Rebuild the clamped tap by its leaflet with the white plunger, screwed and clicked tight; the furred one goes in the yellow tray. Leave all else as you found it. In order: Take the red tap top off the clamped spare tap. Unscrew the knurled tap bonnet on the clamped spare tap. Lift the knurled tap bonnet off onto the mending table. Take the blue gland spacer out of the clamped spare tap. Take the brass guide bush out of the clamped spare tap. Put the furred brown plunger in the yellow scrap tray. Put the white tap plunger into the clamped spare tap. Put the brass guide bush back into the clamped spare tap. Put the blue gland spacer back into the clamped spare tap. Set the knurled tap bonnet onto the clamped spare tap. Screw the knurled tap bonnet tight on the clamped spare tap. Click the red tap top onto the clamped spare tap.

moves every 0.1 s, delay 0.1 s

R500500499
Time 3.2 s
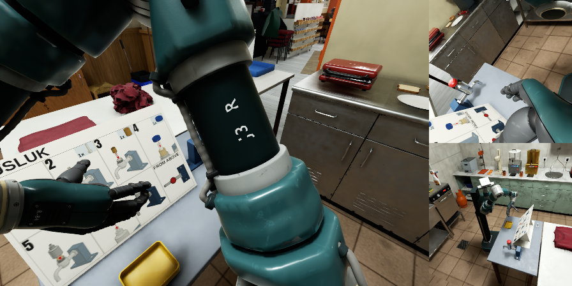C536 R456562309497547588591538483096t515488623i521606624m504606625r487607622l472604602e492488300 E443536

R500498498
R500495498e500496500
R501490498e500490500
R501485499e499485501
R500481499e499481501
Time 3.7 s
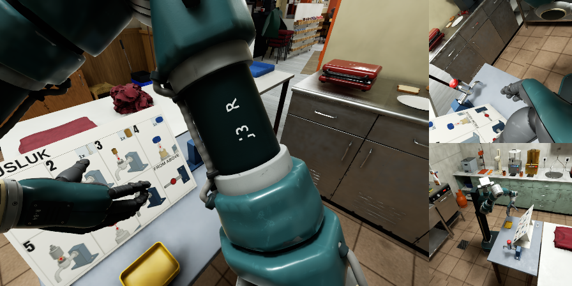C536 R457562309497547588591537483096t515488623i521606624m504606625r487607622l472604602e492487300 E443536

R500477499e500479501
R500473498e502478500
R501474498e502478500
R501477498e500479500
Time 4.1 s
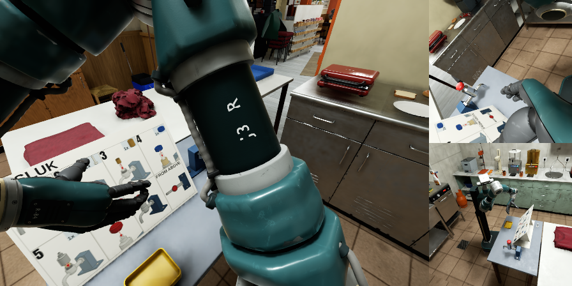C536 R456560309497547588591538483096t515488623i521606624m504606625r487607622l472604602e493486300 E443536

R500479499e499480501
R500479499e499480501
R500478498e500479500
R501479498e500479500
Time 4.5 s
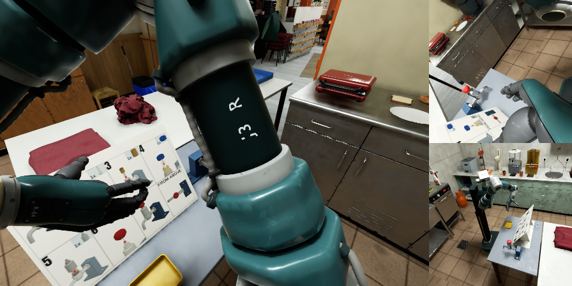C536 R456560309497547588591537483096t515488623i521606624m504606625r487607622l472604602e493486300 E443536

R501478498e500480501
R500479499e499480501
R500479499e499479500
R500479498e499479500
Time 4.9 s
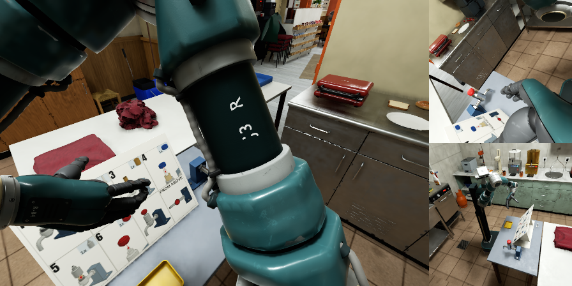C536 R456560309497547588591538483096t515488623i521606624m504606625r487607622l472604602e493488300 E443536

R501478498e500479501
R501478498e500479501
R500478499e500479501
R500478498e499479500
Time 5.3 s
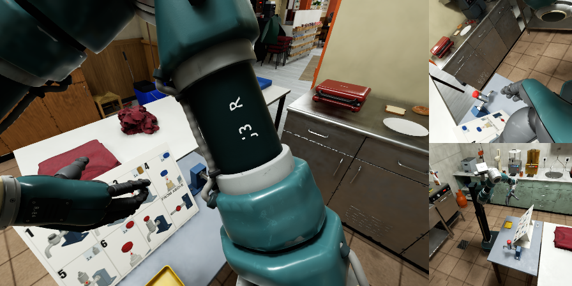C536 R457560309497547588591538483096t515488623i521606624m504606625r487607622l472604602e493486300 E443536

R500479498e499479500
R501479498e500479501
R501478498e500480501
R500479498e499480501
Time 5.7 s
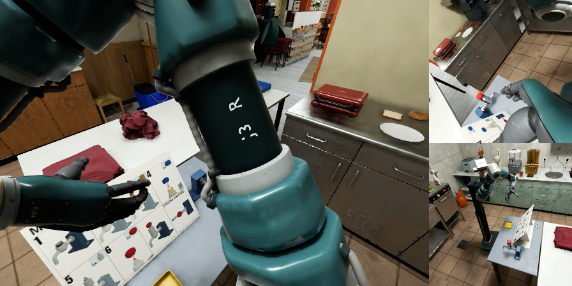C536 R457560309497547588591537483096t515488623i521606624m504606625r487607622l472604602e493486300 E443536

R500479499e499480501
R500479499e499479501
R501481498e498479501
R501485498e496482501
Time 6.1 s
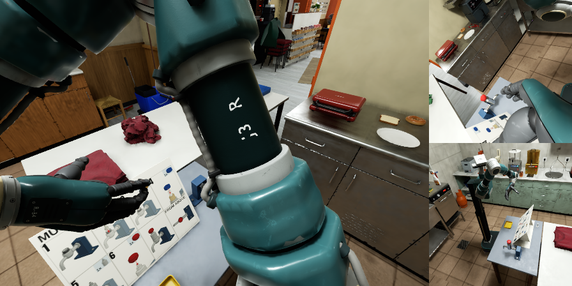C536 R456560309497547588591537483096t515488623i521606624m504606625r487607622l472604602e493488300 E443536

R500490498e497488501
hold
hold
hold
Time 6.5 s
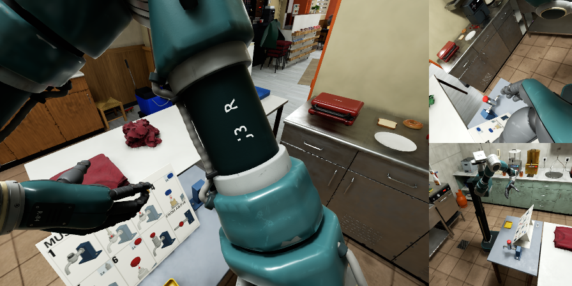C536 R456562309497547588591537483096t515488623i521606624m504606625r487607622l472604602e491488300 E443536

hold
hold
hold
R499501497497502502500
R497504495490506505500
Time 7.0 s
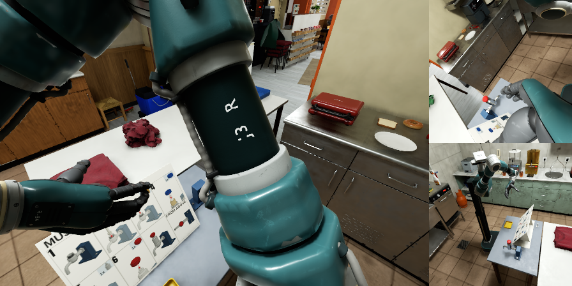C536 R456562309497547588591537483096t515488623i521606624m504606625r487607622l472604602e492488300 E443536

R493508492483510508500
R488509490475514511500
R481506487468518515500
R474500486462521519500
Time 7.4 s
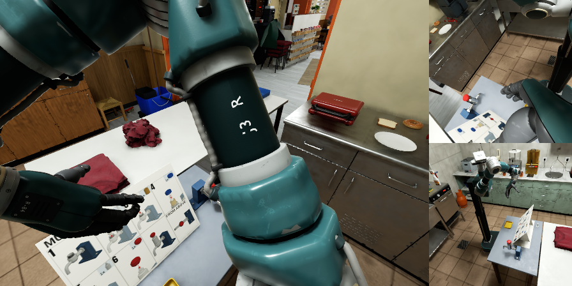C536 R453566305503571571581540457096t515488623i521606624m504606625r487607622l472604602e497493312 E443536

R468490488459525523500e527525539
R463478495456528525500e530529539
R461465507455529527500e533533538
R463455522457530528500
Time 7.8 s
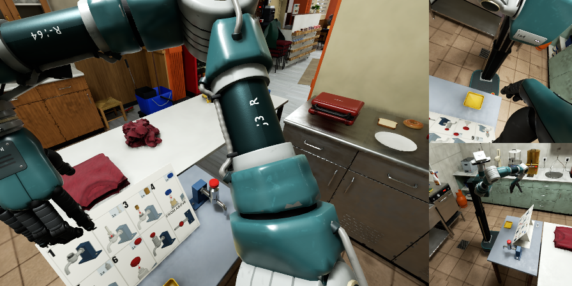C536 R438561300491598517544519413096t515488623i521606624m504606625r487607622l472604602e509505328 E443536

R469449537460530527500
R477448549464528525500
R487452555469526523500e529530518
R495459553475522519500e526524512
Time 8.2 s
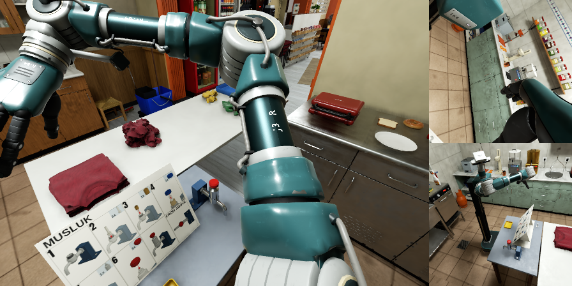C536 R425542312457588478509479403096t515488623i521606624m504606625r487607622l472604602e519516336 E443536

R501469543482517515500e520520509
R502480529488511510500e513513505
R501491513494506505500e506507503
R500497502
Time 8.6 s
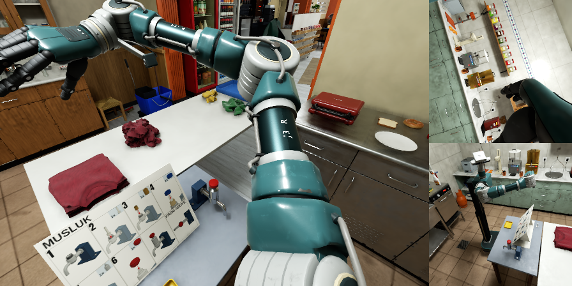C536 R423528332432567468492451413096t515488623i521606624m504606625r487607622l472604602e527525340 E443536

hold
hold
hold
hold
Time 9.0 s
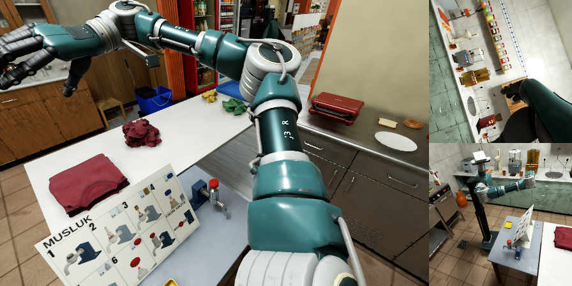C536 R423528332432566469491450414096t515488623i521606624m504606625r487607622l472604602e528525340 E443536

hold
R501499496
hold
hold
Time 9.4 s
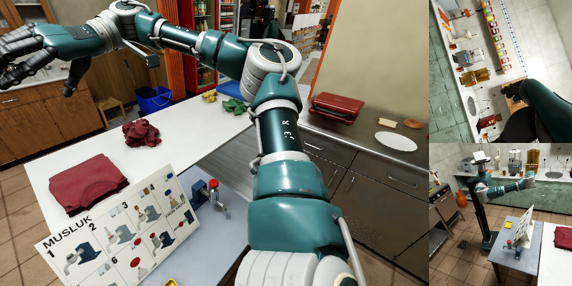C536 R423527332432566469491450414096t515488623i521606624m504606625r487607622l472604602e528525340 E443536

R501499498
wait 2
R500499497
R499500496
R497501495499500500500
